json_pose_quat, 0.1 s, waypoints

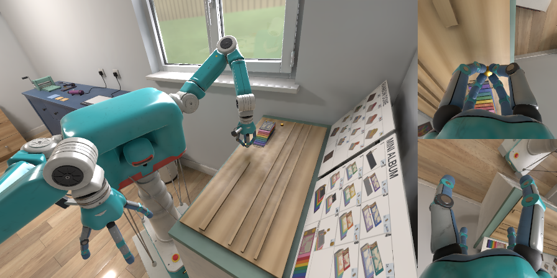R 456 -163 208, -1 -1 -100, 0 100 -1, 126, tips 0 -73 123, 72 0 123, 0 72 123, -72 0 123. L 270 439 48, -1 0 -100, -59 -81 0, 10, tips 0 13 122, 12 0 122, 0 -11 122, -12 0 122. Base. Camera 814 -109 611, -70 44 -56, 60 79 -13
{"right": {"position": [0.456, -0.163, 0.208], "rotation": [0.003, 0.000, -1.000, 0.005], "gripper": 0.126, "thumb": [0.000, -0.073, 0.123], "index": [0.072, 0.000, 0.123], "middle": [0.000, 0.072, 0.123], "ring": [-0.072, 0.000, 0.123]}, "left": {"position": [0.270, 0.439, 0.048], "rotation": [0.001, -0.951, 0.310, 0.003], "gripper": 0.010, "thumb": [0.000, 0.013, 0.122], "index": [0.012, 0.000, 0.122], "middle": [0.000, -0.011, 0.122], "ring": [-0.012, 0.000, 0.122]}, "base": [0.000, 0.000, 0.000]}

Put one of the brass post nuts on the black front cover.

{"right": {"position": [0.456, -0.163, 0.209], "rotation": [0.001, 0.000, -1.000, 0.000]}, "left": {"position": [0.256, 0.475, 0.061], "rotation": [0.000, -0.995, 0.101, 0.004], "gripper": 0.000, "thumb": [0.000, 0.001, 0.115], "index": [-0.007, 0.000, 0.110], "middle": [0.000, 0.007, 0.110], "ring": [0.006, 0.000, 0.111]}, "base": [-0.001, 0.000, 0.000]}
